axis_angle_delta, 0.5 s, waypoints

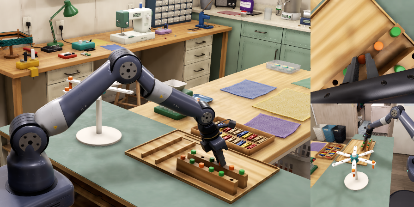R 652 -335 75, 38 -17 -91, -43 -90 -1, 17. Base. Camera -689 -1161 869, 71 61 -35, 66 -75 4

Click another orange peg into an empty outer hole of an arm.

position: 0.1 0.5 6.6; rotation: 0.04 0.14 0.99 0.5; gripper: 1.3
base: 0.0 0.0 0.0
